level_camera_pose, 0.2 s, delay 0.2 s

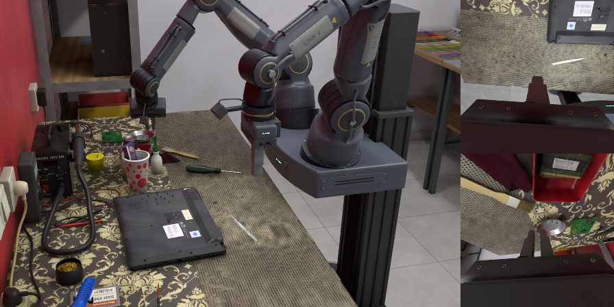R -260 660 1702, -4 84 55, -100 0 -8, 10. L 62 514 1066, 0 100 -1, -24 1 97, 0. Base. Camera 747, 0 41 91, 100 -1 0
R435665675496584555400500492010 L515628517500600499476501597000 B500500500

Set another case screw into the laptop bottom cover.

R425676683496582557400500493010
